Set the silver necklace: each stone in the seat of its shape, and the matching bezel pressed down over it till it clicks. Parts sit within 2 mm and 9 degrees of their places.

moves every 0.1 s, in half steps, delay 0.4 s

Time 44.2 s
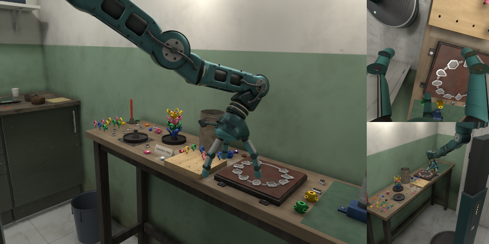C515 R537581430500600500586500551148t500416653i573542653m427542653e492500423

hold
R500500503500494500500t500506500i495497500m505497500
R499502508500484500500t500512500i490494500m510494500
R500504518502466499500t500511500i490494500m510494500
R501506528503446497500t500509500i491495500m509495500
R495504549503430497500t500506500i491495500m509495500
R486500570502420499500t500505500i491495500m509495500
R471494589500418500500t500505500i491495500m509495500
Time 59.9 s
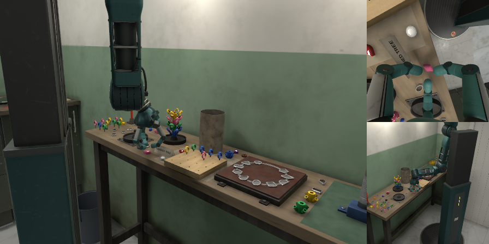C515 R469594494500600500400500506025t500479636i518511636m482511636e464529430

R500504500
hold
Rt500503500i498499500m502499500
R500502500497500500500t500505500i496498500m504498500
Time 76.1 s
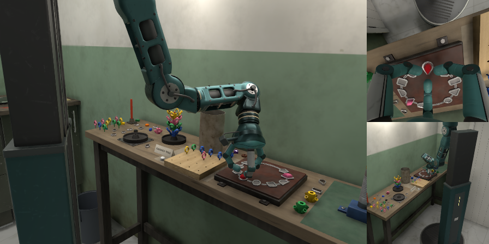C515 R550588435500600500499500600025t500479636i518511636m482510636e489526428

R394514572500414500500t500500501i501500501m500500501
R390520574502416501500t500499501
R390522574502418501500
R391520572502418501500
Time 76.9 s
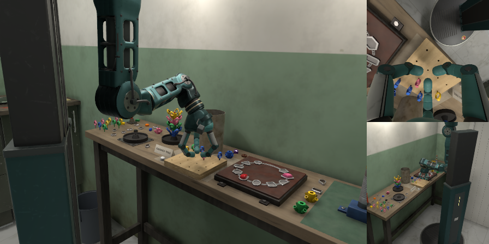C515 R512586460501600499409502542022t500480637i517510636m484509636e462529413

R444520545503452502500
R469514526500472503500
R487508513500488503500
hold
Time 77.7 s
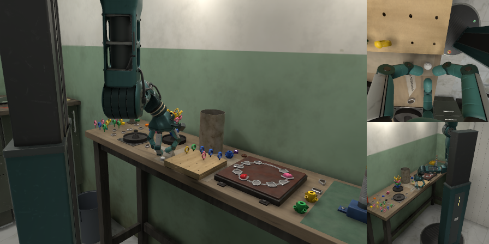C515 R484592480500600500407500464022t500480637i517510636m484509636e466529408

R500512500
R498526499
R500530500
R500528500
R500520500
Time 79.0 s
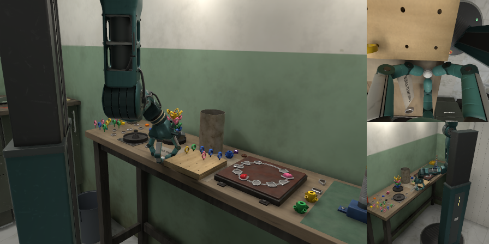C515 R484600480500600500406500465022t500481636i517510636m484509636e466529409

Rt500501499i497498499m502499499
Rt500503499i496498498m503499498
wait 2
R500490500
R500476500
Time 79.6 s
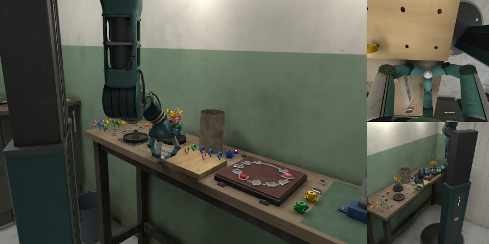C515 R484600480500600500406500465017t500483636i515509636m487507636e466529409

R506456499
R517442495500502500500
R547442489501504498500
R579452484501506498500
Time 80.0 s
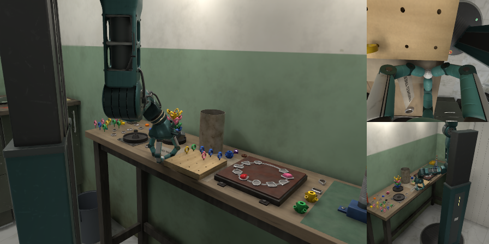C515 R484599480500600500406500465015t500484636i515508636m487507636e466529409

R602466481500506500500
R615476481498506499500
R623488480498506499500
R623498480500506500500
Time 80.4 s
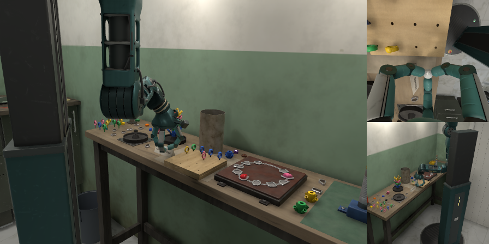C515 R489588479500600501406500467015t500484636i515508636m487507636e465529407

R623500480
R623502480498504499500
R624508479498506499500
R623514478500506497500
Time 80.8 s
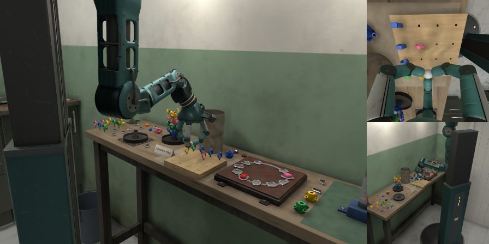C515 R513582475500600500404500471015t500484636i515508636m487507636e463529413

R618520477500504497500
R608522476500504497500
R587516480500504497500
R560512486
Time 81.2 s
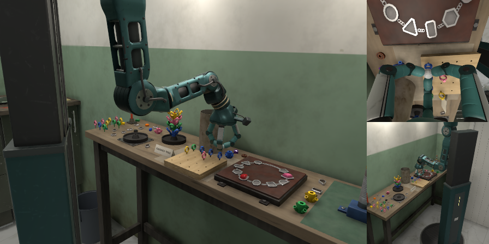C515 R540583470499600500403499475015t500484636i515508636m487507636e473529424

R533506493
R514502498
hold
R502500501
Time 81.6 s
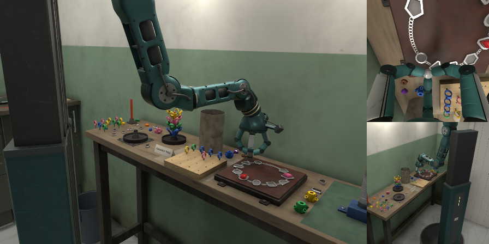C515 R563587465499600500402499478015t500484636i515508636m487507636e488526430

R500500500500502500500
R500500500
hold
hold
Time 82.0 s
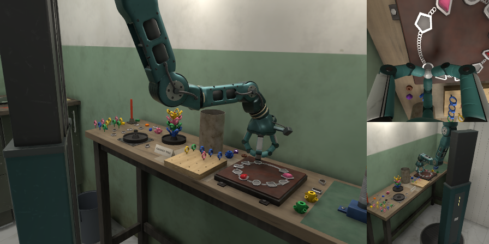C515 R568588464500600500402500478015t500484636i515508636m487507636e492525431

R500508500
R500516500500502500500
R501516498
R501514498
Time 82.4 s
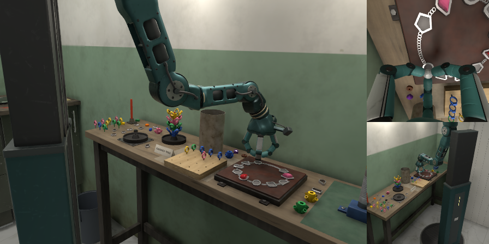C515 R568588464500600500402500479015t500484636i515508636m487507636e492525431

R500512500
R500508500i497499499m502500499
R500504500t500501500i499500500m501500500
Rt500499500i501500500m499500500
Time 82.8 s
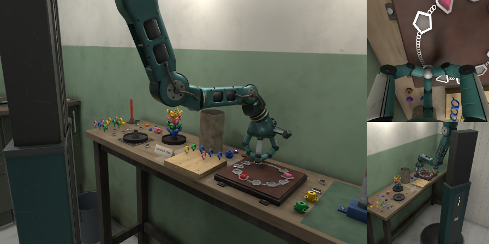C515 R568591464500600500402500480015t500484636i515508636m487507636e492525431

Rt500498500i501501500m499501500
Rt500498500i502501500m498501500
Rt500497500i502501500m498501500
Ri502501500m498501500
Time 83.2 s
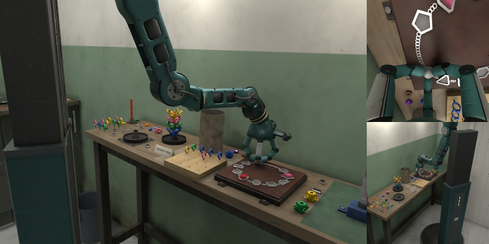C515 R568593464500600500402500480016t500484636i515509637m487507636e492524432

hold
hold
Rm498501500
hold
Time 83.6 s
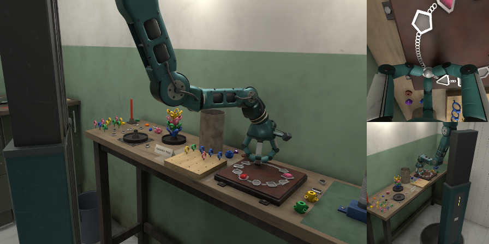C515 R568593464500600500402500480021t500481636i517510636m485509636e492525432

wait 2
R500486500
R497470500500502500500t500499500m499501500
R488452503500508500500
R472442506500514500500
R442444512500522500500
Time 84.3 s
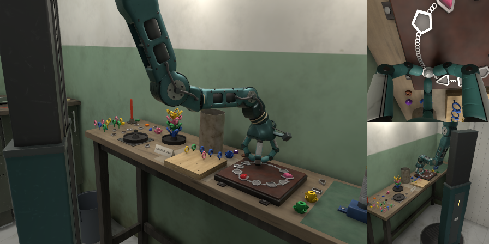C515 R568592464500600500402500480024t500479636i518510637m483510636e492525432

R414452518499530502500
R396458522499532502500
R389460524500534500500
R385464526500534500500
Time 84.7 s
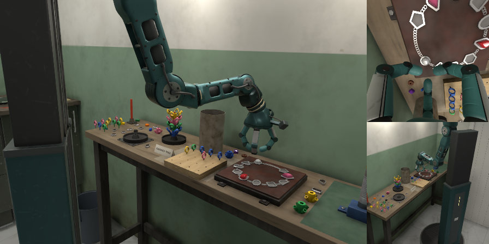C515 R564582465500600500401500488025t500479636i518510637m482510636e489526431

R386466524500532503500
R396468522500530503500
R407472520500528503500
R432480515498520503500
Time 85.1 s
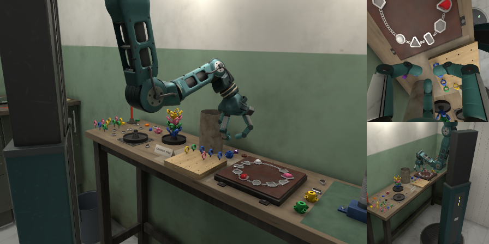C515 R541572469501600500401501512025t500479636i518510637m482511636e477528428

R458488510498512503500
R482494506
R496500502
hold
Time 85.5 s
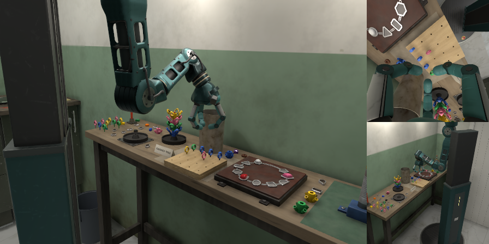C515 R519565474501600501406501533025t500479636i518510637m482511636e470529426

hold
B500500501
B500500506
B500500516
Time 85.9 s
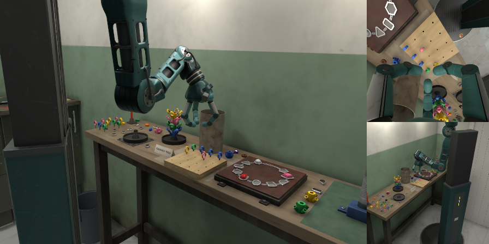C515 R516564475500600500407500537025t500479636i518510637m482511636e470529427

B500500528
R499500502 B500500539
B500500549
B500500558
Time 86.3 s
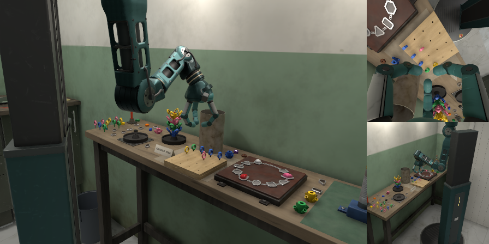C515 R515564476500600500407500536025t500479636i518510637m482511636e470529427

B500500565
B500500570
B499500574
R498500501 B499500576
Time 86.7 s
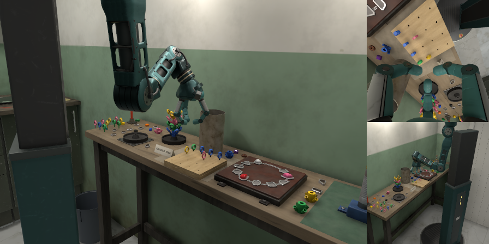C515 R507564484500600500403500523025t500479636i518510637m482511636e468529429

B500500578
B500500577
B500500574
B500500569
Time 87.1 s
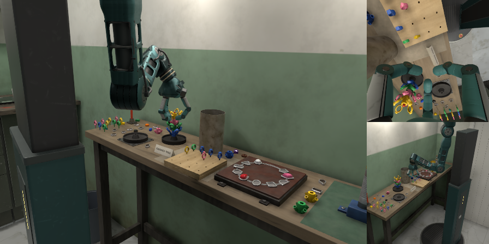C515 R490564495500600500400500502025t500479636i518510637m482511636e464529433

B500500563
B500500556
R501498498 B500500547
B500500537
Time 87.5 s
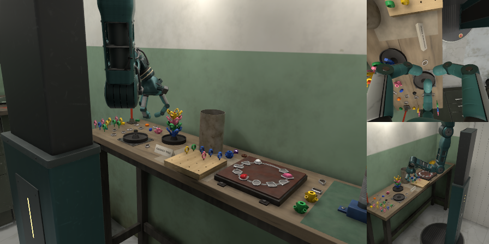C515 R469564503500600500402500479025t500479636i518510637m482511636e459529437

R502500500 B500500526
B500500515
R502500500 B500500507
R502500500 B501500509
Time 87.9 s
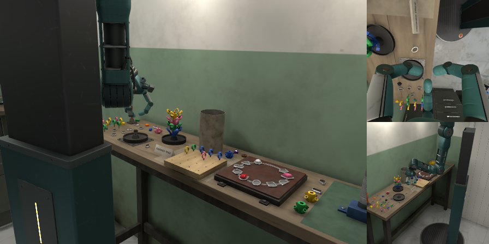C515 R454564505500600500407500463025t500479636i518510637m482511636e455529439

B504500520
B507500534
B509501546
R498502502 B511501556
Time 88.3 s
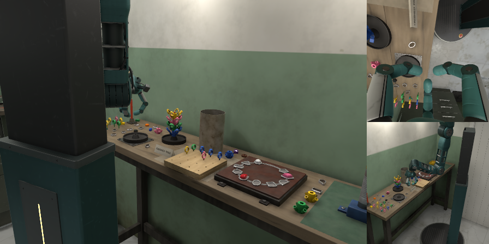C515 R451564505500600500409500459025t500479636i518510637m482511636e453529439

B513501563
R498500500 B514501569
B514501573
B515501575
